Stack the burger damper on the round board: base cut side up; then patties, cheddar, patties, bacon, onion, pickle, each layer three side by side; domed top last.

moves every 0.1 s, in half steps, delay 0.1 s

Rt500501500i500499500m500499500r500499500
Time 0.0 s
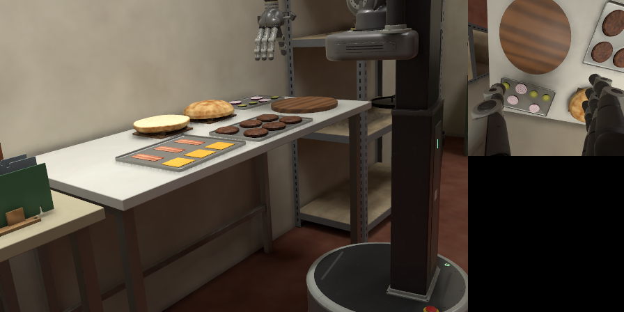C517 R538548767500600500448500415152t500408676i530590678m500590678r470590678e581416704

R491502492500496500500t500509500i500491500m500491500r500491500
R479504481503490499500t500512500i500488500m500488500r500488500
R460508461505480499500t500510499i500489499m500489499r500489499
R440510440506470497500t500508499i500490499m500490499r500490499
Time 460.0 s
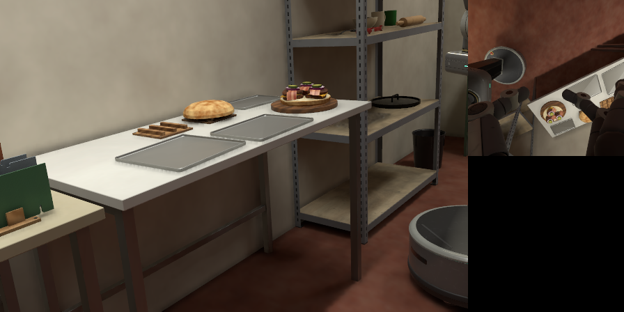C517 R654475641491600497407490465060t500457667i530625657m500541669r470625657e711443720

B473498575
B475498571
B476498567
B478498562
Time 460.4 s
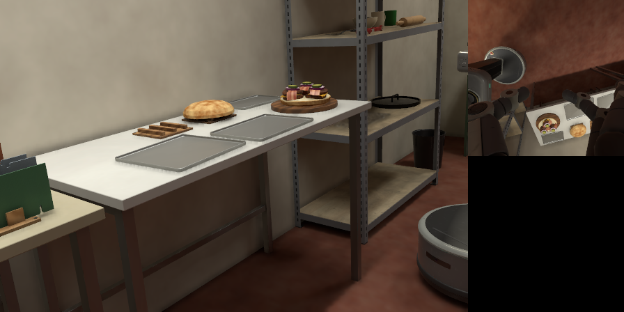C517 R691475625492600495417490445060t500457667i530625657m500541669r470625657e728443714

R499500502 B480498557
B481498552
B483498546
B486499538
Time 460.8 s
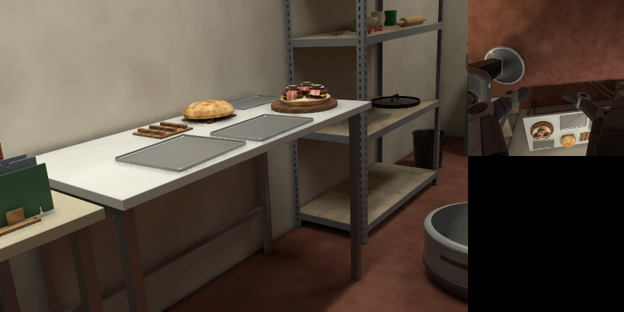C517 R721475618493600493428490431060t500457667i530625657m500541669r470625657e743443712

B488499533
R496500500 B491499528
B493499521
R497500501 B496499513
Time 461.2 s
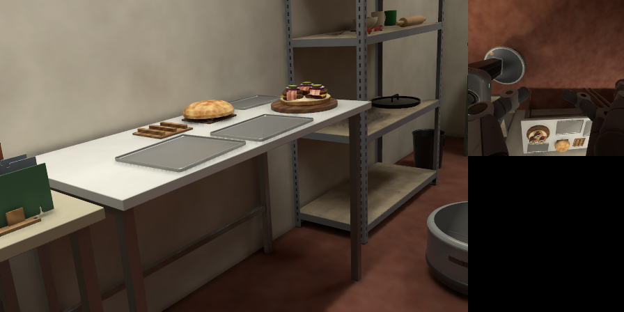C517 R737475616493599493435490425060t500457667i530625657m500541669r470625657e752443713

R495500501 B499499506
B503499502
R498500499 B509499501
B516499501
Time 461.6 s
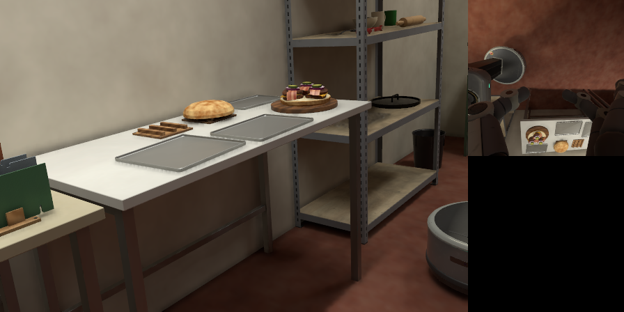C517 R738475616493599492436490424060t500457667i530625657m500541669r470625657e753443713

B523499502
B530499503
B536500503
B542500503
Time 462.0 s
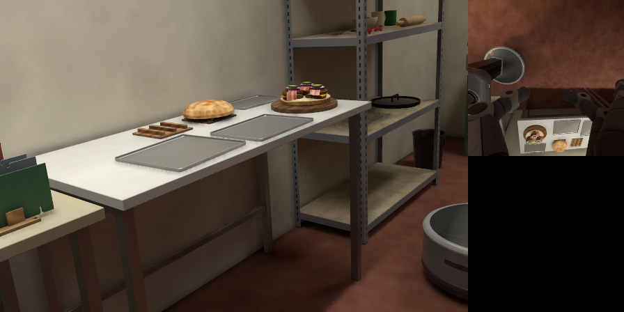C517 R727475610493599492434490425060t500457667i530625657m500541669r470625657e745443707

B547500501
B552500500
B557500499
B561500498
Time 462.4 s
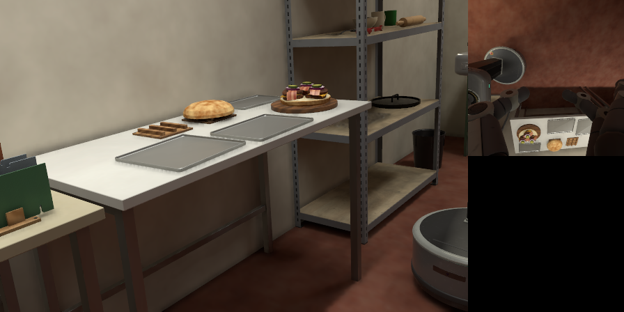C517 R708475597493599493434490426060t500457667i530625657m500541669r470625657e728443695

B564501497
B566501496
B568501494
B570500493
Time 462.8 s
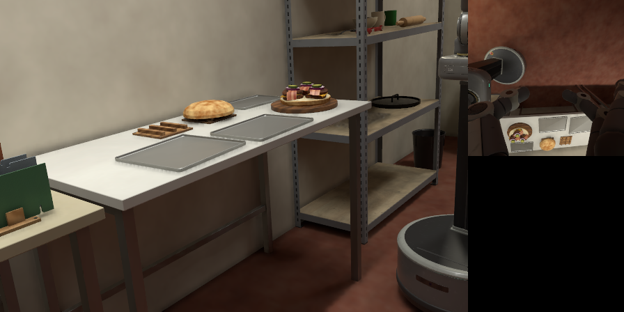C517 R683475581493599493432490427060t500457667i530625657m500541669r470625657e705443678

B572500492
B571500492
B570500492
B568500492
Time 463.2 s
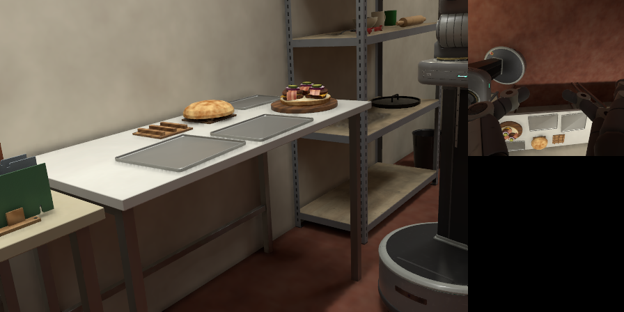C517 R653475563493600493431490429060t500457667i530625657m500541669r470625657e678443661

B567500492
B564500492
B560500492
B556500493
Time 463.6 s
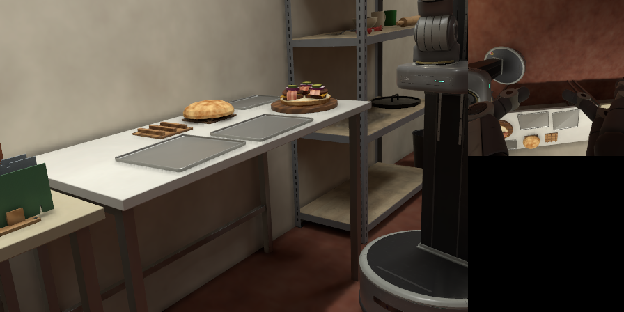C517 R626475548493600493429490430060t500457667i530625657m500541669r470625657e653443645

B552500493
B547500494
B541500494
B535500495
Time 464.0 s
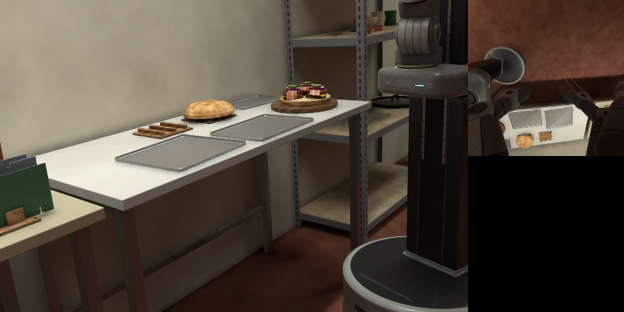C517 R605475537493600493428490432060t500457667i530625657m500541669r470625657e632443633

B529500496
B523500497
B516500498
B509500499
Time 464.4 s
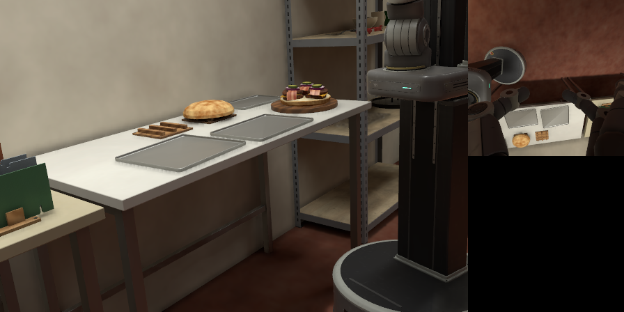C517 R593475531493600493427490432060t500457667i530625657m500541669r470625657e620443626

hold
hold
hold
hold
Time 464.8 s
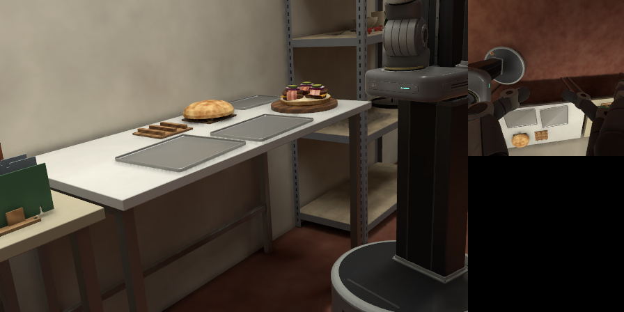C517 R592475531493600493427490432060t500457667i530625657m500541669r470625657e618443625

hold
Rt500499501i500499501m500501501r500499501
Rt500489507i500493506m500510506r500493506
Rt500471512i500481514m500528511r500481514
Rt500460509i500473517m500537509r500477516
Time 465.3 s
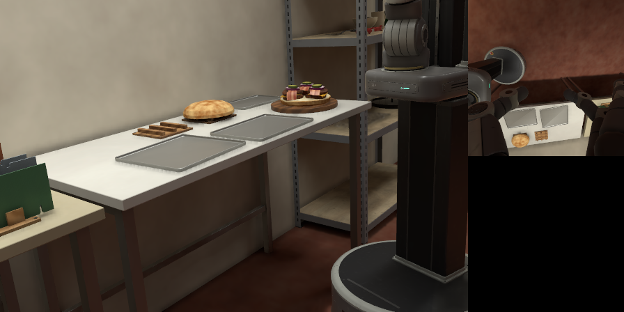C517 R592475531493600493427490432074t500451671i530621660m500548673r470621661e618443625

Rt500465503i500474514m500532503r500474514
Rt500480499i500483508
Rt500491499i500492504m500511498r500490504
Rt500494499
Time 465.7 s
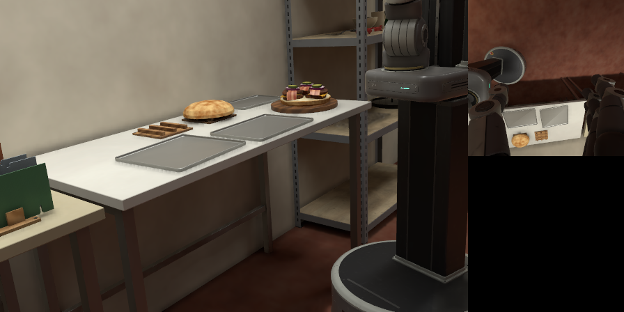C517 R592475531493600493427490432149t500412677i530592677m500585679r470593677e618443625

hold
R496502507500502500500t500504499i500492501m500493500r500492501
R487508523499506502500t500511499i500488500m500488500r500487500
R475516543496514502500i500489500m500489500r500488500
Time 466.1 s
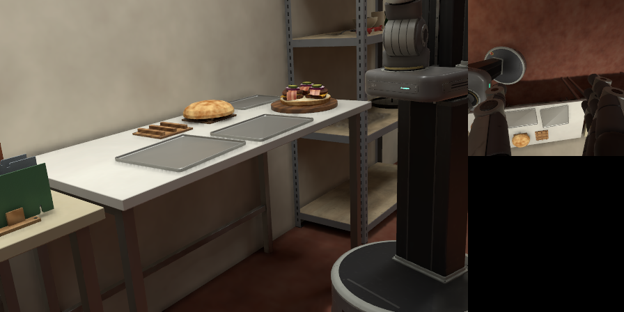C517 R591476532492599493426490433149t500412677i530585679m500585679r470586679e619443625

R460526569494522506500t500508498i500490499m500490499r500490499
R447534589495528509500t500507499i500490499m500489499r500489499
R441538600495530509500t500507500i500489500m500489500r500488500
R440542601495532509500t500507500i500488500m500488500r500488500
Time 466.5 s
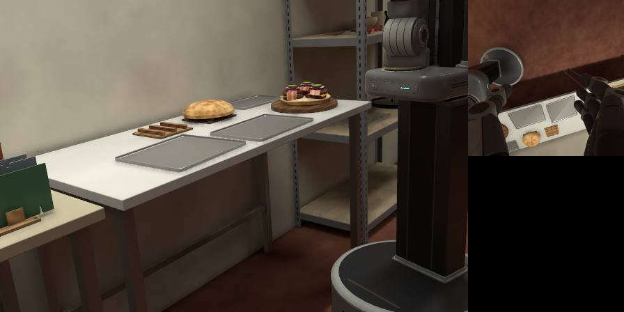C517 R582482548486599492416484448123t500423676i530571678m500570678r470570678e626439640

R439542603494532510500t500508500i500488500m500487500r500487500
R437540602496532511500t500508500i500488500m500488500r500488500
R437540602498532511500t500509500i500488500m500488500r500488500
R438542600498532511500t500510500i500489500m500495500r500495500
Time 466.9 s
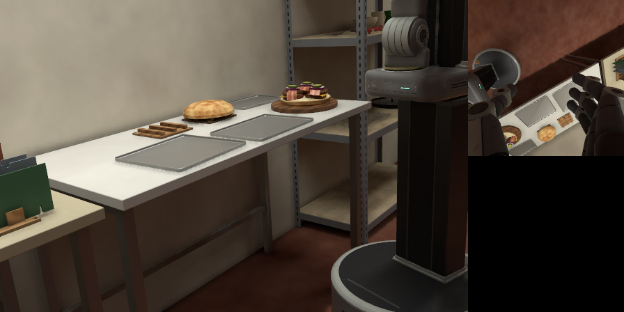C517 R568492571477597492408475471100t500431676i530556678m500555678r470555678e640437655

R439542599500532512500t500511500i500495500m500495500r500495500
R440540601500532512500t500511500i500496500m500496500r500496500
R437542602500532512500t500511500m500496500r500496500
R437542602502534513500t500500499i500499500m500499500r500499500
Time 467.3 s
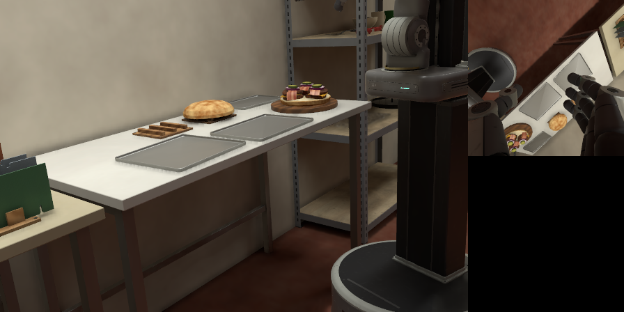C517 R554501594468595497406468495082t500443676i530548678m500548678r470548678e648439661

R438542600502534513500t500507500i500494500m500494500r500494500
R437540598502532513500t500505500i500499500m500499500r500499500
R436540599505532512500t500505500
R436542599505532512500t500503500
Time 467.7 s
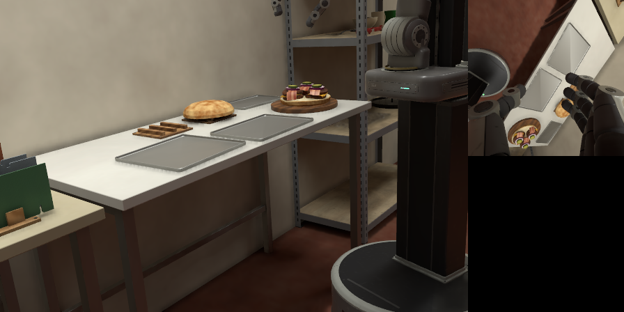C517 R540511616460591507410459518073t500449676i530545678m500545678r470545678e652439662

R434542598505532512500
R436542599505532512500
R434542598507532511500
R434542598507532511500
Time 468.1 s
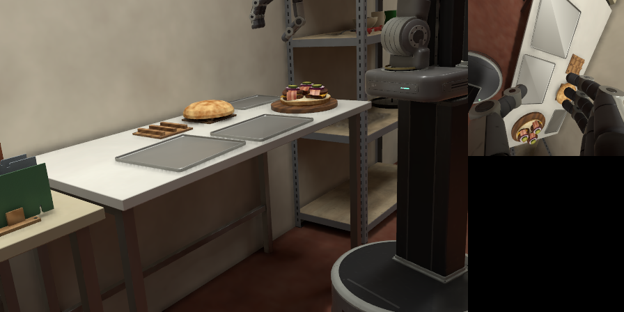C517 R526520639457588520421452538072t500451676i530546678m500546678r470546678e647438658

R434542598507532511500
R433542600507532511500
R432540599508532509500
R433544597508532509500
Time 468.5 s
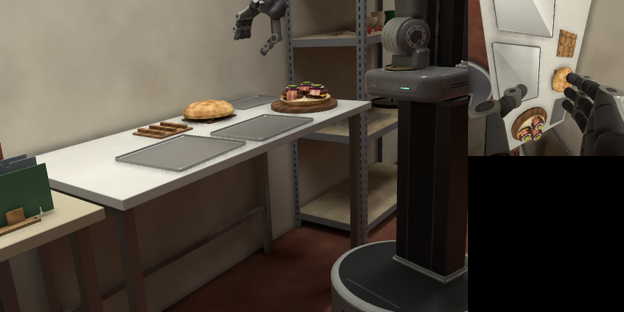C517 R511530662458584535436445554072t500451676i530546678m500546678r470546678e634437654

R434546596510532510500
R434552596511530509500
R435558594509530508500
R437566590510530506500
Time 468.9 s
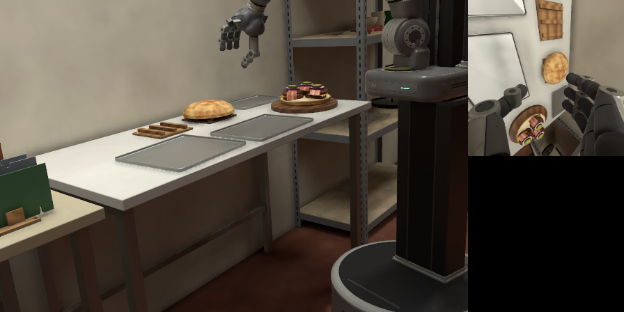C517 R498541684464579550454438564072t500451676i530546678m500546678r470546678e613440652

R440572585512528507500
R443578580510526506500
R447580573509524505500
R454574564509520505500
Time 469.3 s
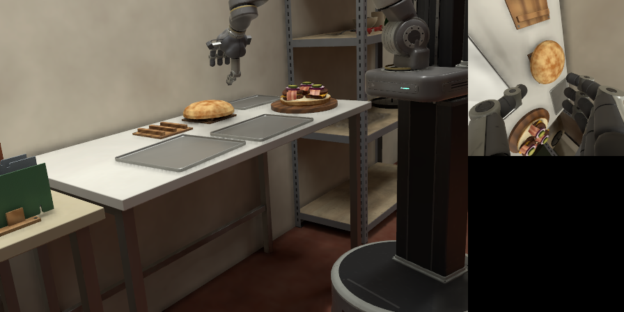C517 R486557703474574562470433568072t500451676i530546678m500546678r470546678e589449650

R465556545507512504500
R479536525505506503500
R490516510
R496504500502500501500
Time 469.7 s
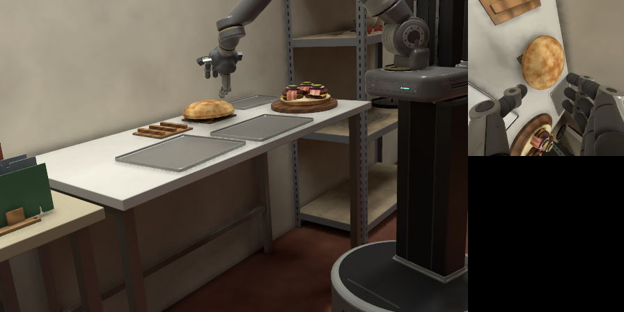C517 R480568712478571567478430567072t500451676i530546678m500546678r470546678e573459650

hold
hold
hold
hold
hold
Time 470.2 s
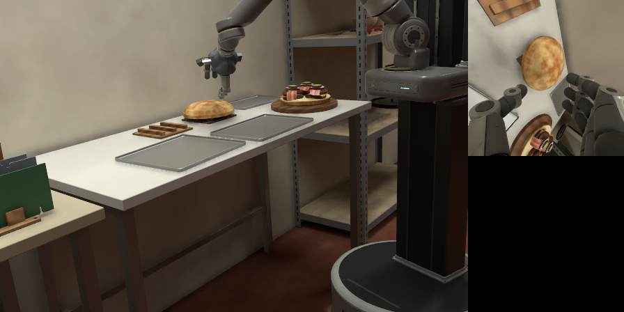C517 R480568712478571567478429567072t500451676i530546678m500546678r470546678e572460650

R499500497
hold
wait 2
R496518507500496500500
R491538516500492500500
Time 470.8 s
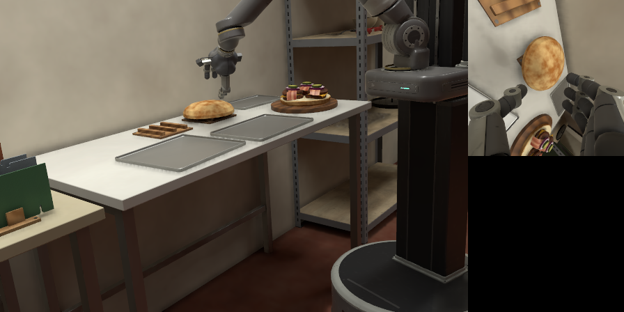C517 R479568712478571567478429567072t500451676i530546678m500546678r470546678e572460650

R488560525500488500500
R488574530500486500500
R492568523500490500500
R495554513e474526508
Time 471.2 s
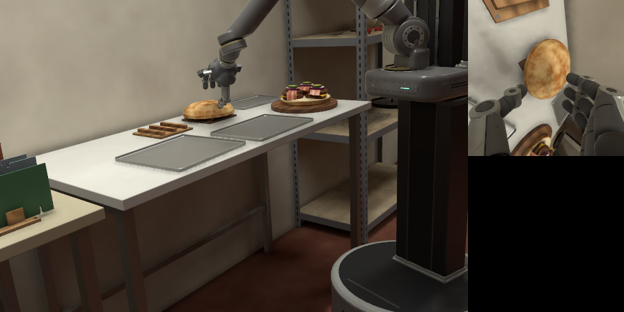C517 R477580717473571565472429565072t500451676i530546678m500546678r470546678e566465651

R497540510499498502500e480520507
R497532510
R495524509
R494518510
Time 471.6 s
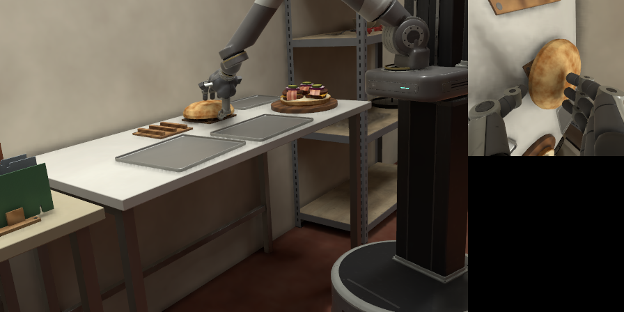C517 R476590719471571565471429565072t500451676i530546678m500546678r470546678e561471652

R495512518
R494506519502500501500
R497494510510500503500
R501486498518500508500
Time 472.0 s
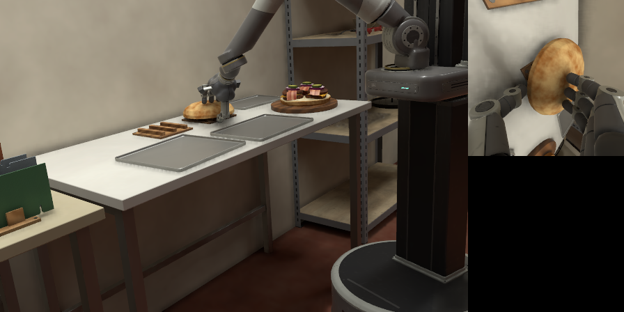C517 R474593723471570565471429564072t500451676i530546678m500546678r470546678e559473652

R502482492527500513500
R502480492531500513500
R501476494533500514500
R503476495533500514500
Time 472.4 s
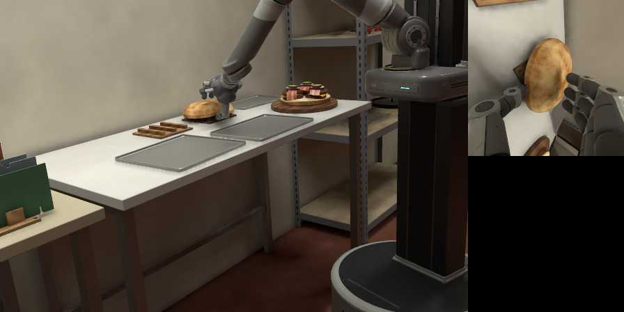C517 R475589722466555576477417551072t500450676i530546678m500546678r470546678e557478638

R503478495535500515500t500501499
R503478495533500514500t500502499
R498468499525500512500
R495456509517500507500
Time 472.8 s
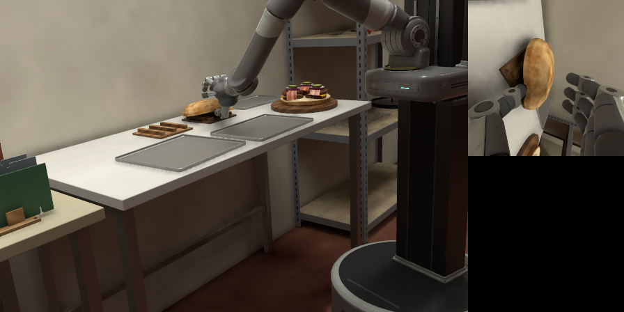C517 R475583721461531587487405528073t500450676i530546678m500546678r470546678e555487623

R493448521502500501500t500502500
R489446528490502497500
R488446537480502491500t500502500
R483450541471500486500
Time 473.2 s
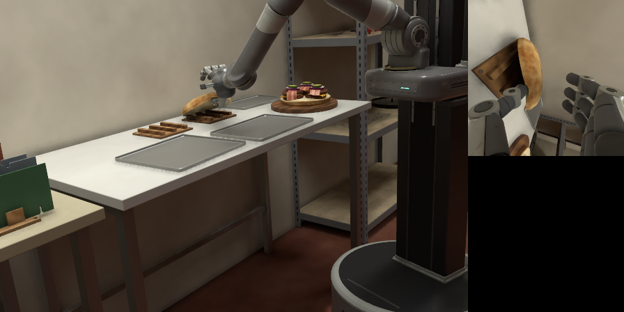C517 R473573725461528588489404525072t500451675i530546678m500546678r470546678e557483624

R480454544467500486500
R480460544467500486500
R480464544469498487500
R480468544469498487500t500502501
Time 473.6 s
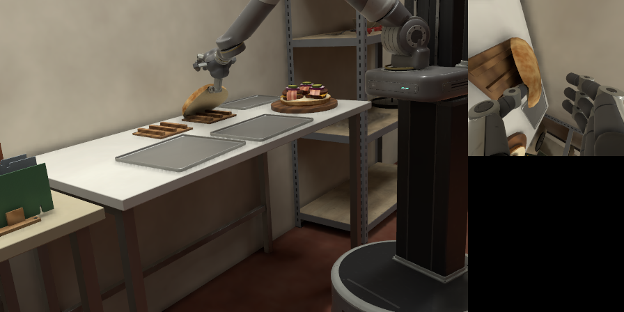C517 R469563734466551579480414547072t500451675i530546678m500546678r470546678e563469644

R480472544469498487500
R480476544467498486500
R480480544468500484500
R480484546467500486500
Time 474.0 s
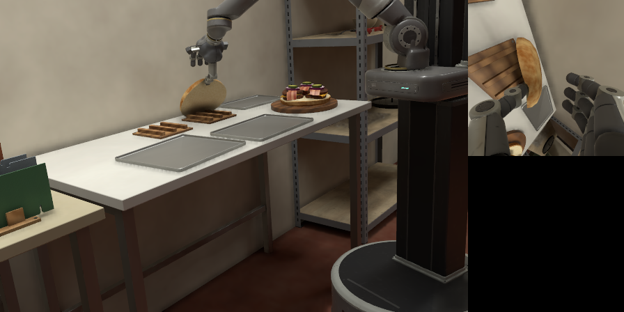C517 R465557743472571564471430565071t500451676i530546678m500546678r470546678e567465666

R479494545467498486500
R481504545470498488500
R484526537478498490500t500501499
R487548527487498495500
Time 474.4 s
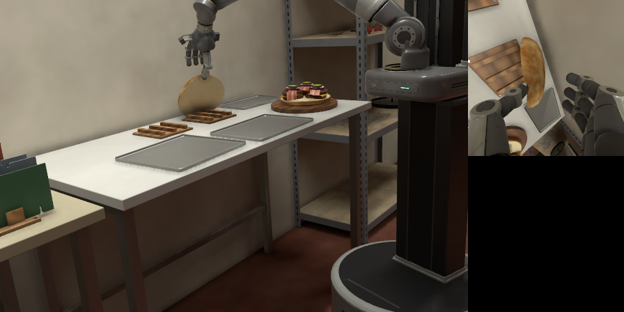C517 R461556753480587545465451580071t500452676i530546678m500546678r470546678e563475684

R491556520495500497500
R493550517498500499500
R496532511
R500512504500500500500t500499500
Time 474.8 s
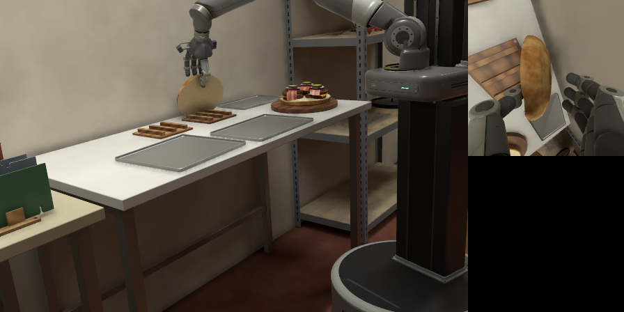C517 R458566758483591539463458583070t500452676i530546678m500546678r470546678e558486690

hold
hold
Rt500506500i500494500m500494500r500494500
Rt500512500i500488500m500488500r500488500
